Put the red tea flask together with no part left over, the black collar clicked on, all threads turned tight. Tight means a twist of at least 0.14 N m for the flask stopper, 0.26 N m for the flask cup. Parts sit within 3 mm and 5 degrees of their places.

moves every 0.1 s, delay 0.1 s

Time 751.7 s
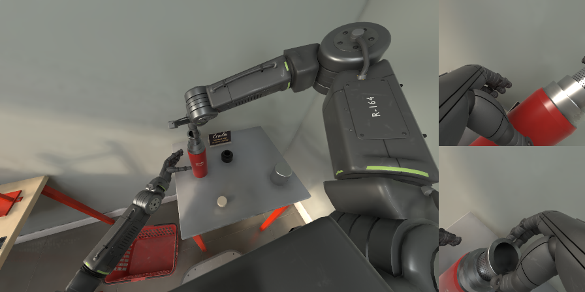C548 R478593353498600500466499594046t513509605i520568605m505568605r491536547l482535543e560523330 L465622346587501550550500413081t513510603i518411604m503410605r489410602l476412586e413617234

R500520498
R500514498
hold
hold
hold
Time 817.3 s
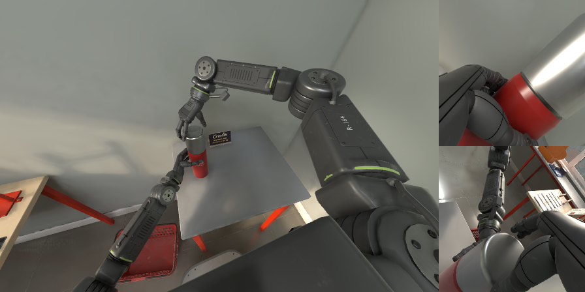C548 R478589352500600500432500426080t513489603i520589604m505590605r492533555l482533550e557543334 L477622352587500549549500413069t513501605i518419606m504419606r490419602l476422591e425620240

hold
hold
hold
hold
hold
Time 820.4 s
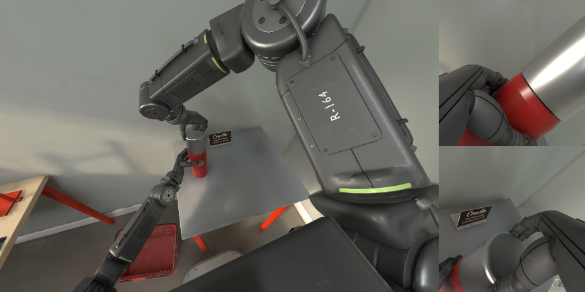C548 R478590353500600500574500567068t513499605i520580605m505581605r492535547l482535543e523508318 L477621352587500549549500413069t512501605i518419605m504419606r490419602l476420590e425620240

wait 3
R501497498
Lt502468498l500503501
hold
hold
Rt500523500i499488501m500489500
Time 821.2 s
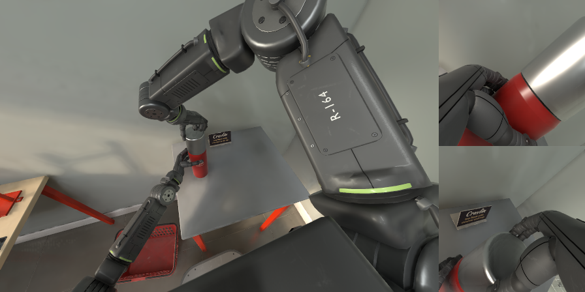C548 R478590353500600500574500567069t513499605i520580605m505581605r491536547l482535542e523508317 L477621352587500549549501413069t512501605i518419606m504419606r490419602l477421590e425620240

Rt500506500i500496500m500497500
Rt500499500i500501500m500501500
R501497499500496500500t500499500i500501500m500501500 Lt503468498i499514501r500505501l500501501
R501494499500476500500t500499500i500502500m500502500e514490498
R501493499500454500500t500499500i500502500m500502500e533486501
R502492499500437500500t500495499i500506499m500506500r500500501l500500501e552491509 Ll500503501
R502493498500430500500t499493498i499507499m500506500r500500503l500499503e568506519
R501496498500428500500t499493499r500499503l501497504e578524525
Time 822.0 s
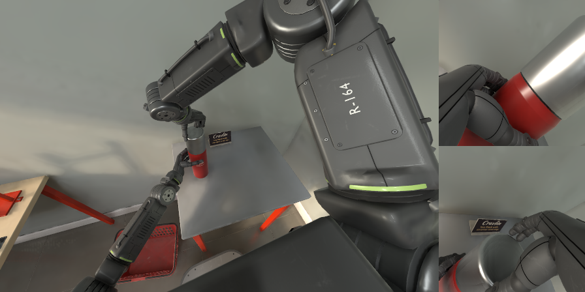C548 R478588353500600500540500592077t513495604i521584605m505585605r491536547l481535543e532504318 L477621352587500549549500413069t514501605i518419605m504419606r490419603l477422591e425620240

R501498499500427501500t500497500r500499505l500499503e578534522
R501499499500427501500t500499500r500500503l501498503e573539517
R501499499500428501500i500499500r500500503 Lt499468498i499515501r501503500l501500500
R501499499501431501500l501499502
R500499501501435502500r500500502e533541509
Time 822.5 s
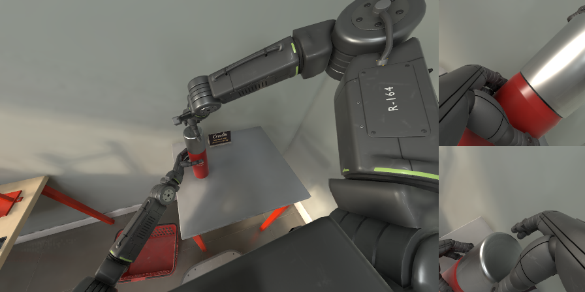C548 R477588352501600499439502579080t513489603i520589604m505589605r491535553l482532548e561516326 L476621352587500549549500413069t515501605i518419605m504419606r490419603l477423591e425620240

R499499501500437502500l500500501e523557514
R500499502500435502500l500500501 Lt499468498i500515501r500504500l500502501
R501500501499432501500r500499501
R501501499499429501500
R499502497499433502500l500501501e461526512
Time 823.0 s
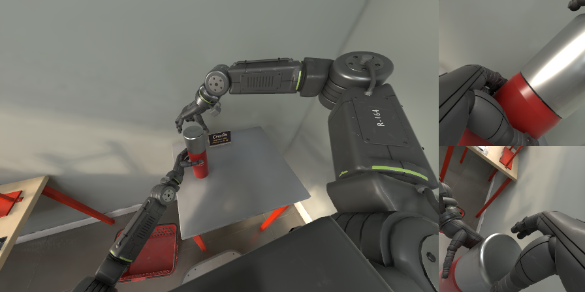C548 R478588353502600501400502496080t513489603i520589604m505589605r491535555l482532549e569536331 L476622352587500549549500413069t514501605i518419605m504419606r490419602l477422591e425620240

R498504497498442502500
R498505498499450501500e456501505 Lt498468498r500505501l499501501
R499506498499458500500e454481501
R500503499500471500500e464473498
hold
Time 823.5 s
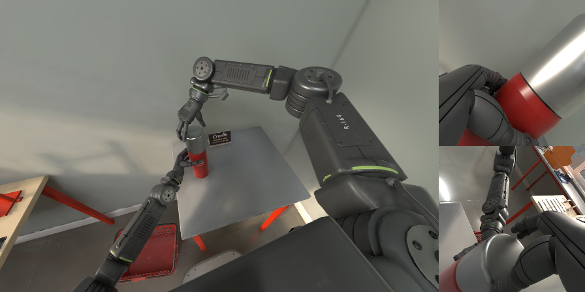C548 R477589352500600499437499423080t513489603i520589604m505589605r491534555l482533550e553541334 L477621352587500549549500413069t514501605i518419605m504419606r490419603l477422591e425620240

Lt497468498r501504500l500501500
hold
hold
hold
hold
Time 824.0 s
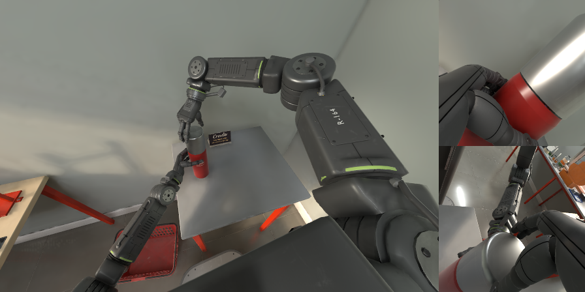C548 R478590353500600499447500415080t513489603i520589604m505589605r491534555l482533550e548536334 L476621352587500549549500413069t514501605i518420605m504419606r490419602l477423591e425620240

hold
R499500498
hold
hold
R500500499
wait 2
Rt500507502i500490502m500495500
R500500499500504500500t500513502i500485502m500489500
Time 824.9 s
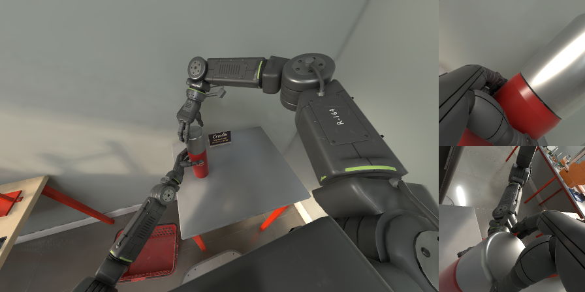C548 R477590353500600499447500415080t513489603i520589604m505589605r491534555l482533550e548536334 L477621352587500549549500413069t513501605i518420605m504419606r490419602l477423591e425620240

R500500499501523500500t500513501i500485501m500488500
R500500499501544500500t500502501i500501500m500488500
R501500499500560500500t501507503i499498500m500499500
R501500499500567501500t502522505i498490501m500493500r500500498l501500498
R501500499500569501500t502537501i498481501m500486499
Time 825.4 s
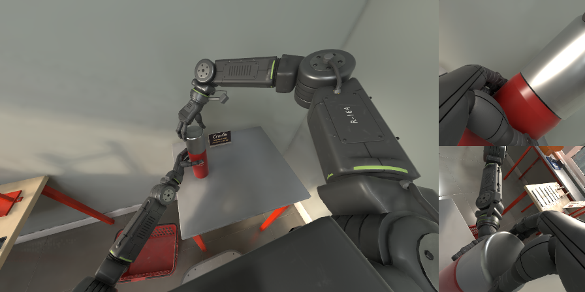C548 R477590353501600501418501443075t512493604i520581605m505581605r491534555l482533550e558533333 L477621352587500549549500413069t513501605i518420605m504419606r490419602l477422591e425620240

R499499498500568502500t502538500i499479501m500482499r500500497
R498499497500558502500t502538499i499477500m500479498l501500498
R498499498500548502500t501536498i498476499r500500498e469435472
R500499499500540501500t502537498r500500498l500500498e465448474
R501499499500539501500i498478499r500500498l500500498e472466481
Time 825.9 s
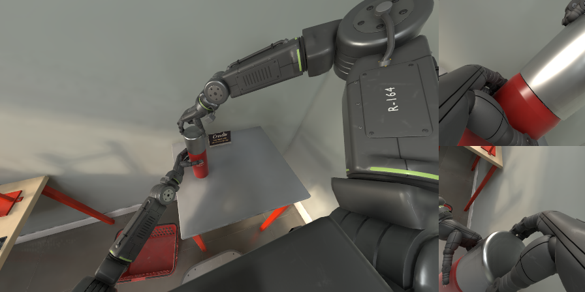C548 R477591353501600500405501530069t512498606i521580606m506581605r492534552l483533547e560512324 L476621352587500549549500413069t513501605i518419605m504419606r490419602l477422591e424620241

R501499498500542501500e485489494
R500499499500547501500r500500498l500500498e495508507
R499498500501554501500e492518514
R499498501501561501500
R499498500501560500500i497478500r500501498l500501499 Li501514501m501508500r500504501l498501500
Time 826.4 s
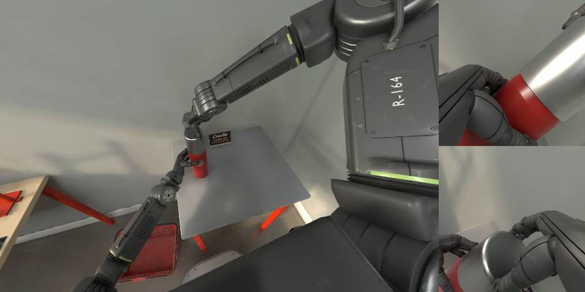C548 R477591353500600499441501581069t512499606i521580605m506581605r492533549l482533545e554506321 L476622352587500549549500413069t513501605i518420606m504419606r490419602l477422591e425620241

R499498499501551500500
R499498498501542500500
R500498498500537500500t504537499m499480498r500501499l500501499e468500496
R501498498500535500500
R501498498500534500500
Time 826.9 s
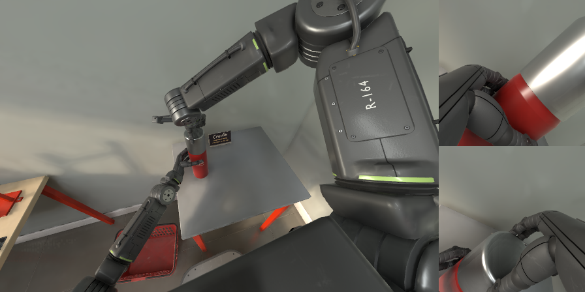C548 R477591353500600500510500599069t511498605i521579605m506581605r492534548l482534543e540508322 L477622352587500549549500413069t513501605i518420606m504419606r490419603l476422591e425620240

R500498498500528499500
Rt509537499r500501500 Lt499467498m500508500r500503500
R500498498500508500500
R501499499500500500500t512537499 L501499499500500500500
hold
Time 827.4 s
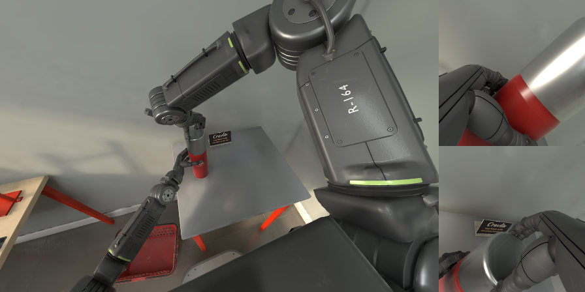C548 R477591353500600500542500591069t508498605i521579606m506581606r492536547l481535543e533508321 L477621352588500548548500412069t512501605i519420606m504420606r490419603l476422591e424620241

R501499499t513537499
hold
hold
Rt510533500i496480500m498482498 Lt500470499i500512501m500507500l500501500
Rt505515502i498491501m499492500 Lt500487501i500506501m500503500r500501500l500500501
Rt499500500i501500500m501500500 Lt500501500i500499500m500499500r500499500
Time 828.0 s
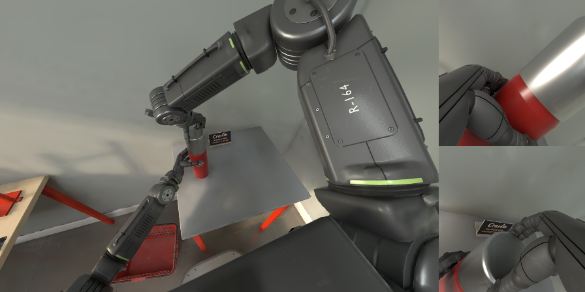C548 R477591353500600500540500592069t511498605i521579606m505581606r492536547l481535543e533508321 L477621352588500547547500412069t513501605i518420606m504419606r490419603l476422591e422619241

R501497499t500499500i501501500m501501500 L499499498t500501500l500499500
R501487498t500499500i500502500m500502500 L493499495t500501500i500498500m500498500r500498500
R500474498t501499500i500502500m500502500 L485500490t500501500i500498500m500498500r500497500l500499500
R498460494t500499499i500504500m500504500e504478485 L469499481t500503500i500496500m500496500r500496500l500496499
R496451489t501496499i499507499m500506500r500500503l501498502e502470477 L456499473t500506499i500494499m500494500r500494500l500491496
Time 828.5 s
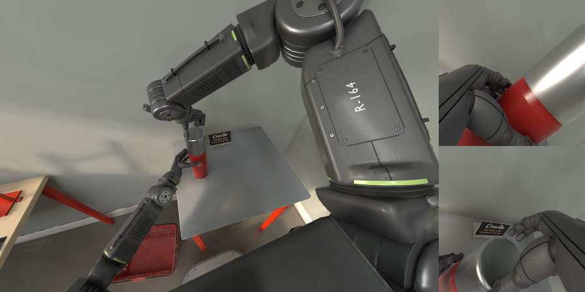C548 R477586352500600500541500591075t511495605i521582605m506584606r492536547l481535543e534507320 L474621350588500548548500412075t512505604i518417605m504417606r490416603l476421590e421619240

R494453484t501496499m499505500r500499503l501498505e499471476 L451499471r500495500
R493461482t501496499r500498506l500499503e497476478 L456499473m500496499l500493496
R495476487l500500502e496486485 L471499482i499499500
Rt501498500r500500503l500500501
Rr500500502 Lr500499499
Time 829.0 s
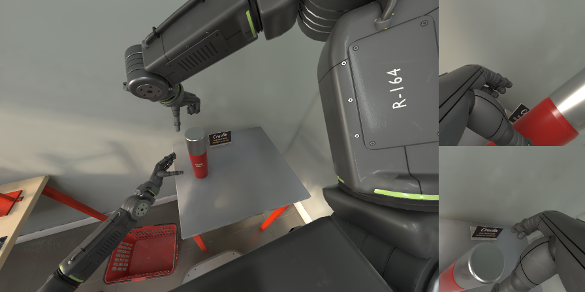C548 R475570347500600500541500591080t512491603i520589604m505589606r492534553l482533547e534496312 L457621341588500548548500412081t512510603i518412604m504411605r490411603l477415587e403610233

Rr500500502l500500501
Rl500500501
Rl500500501
Rl500500501
Rl501500502
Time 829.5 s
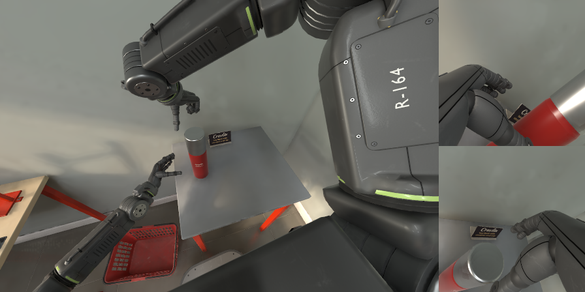C548 R475569347500600500541500591080t513489603i520589604m505589606r492534555l482533548e534495311 L456621340588500548548500412081t512511603i518412605m504410605r490410602l477415587e401608232

L502500499
R502500500
hold
R502499499 L502499500
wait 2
L501499499
